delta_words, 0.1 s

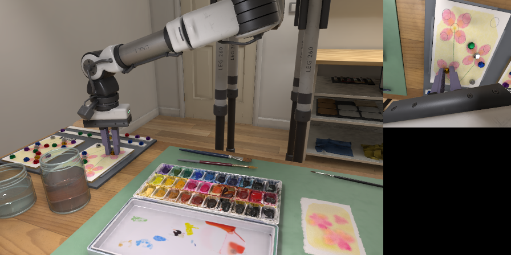R -221 323 659, 0 100 0, -100 0 1, 13. Base. Camera 350, -1 37 93, 100 3 0

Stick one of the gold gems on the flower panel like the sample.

R down 1 tipaway 0 open 15 B500500500
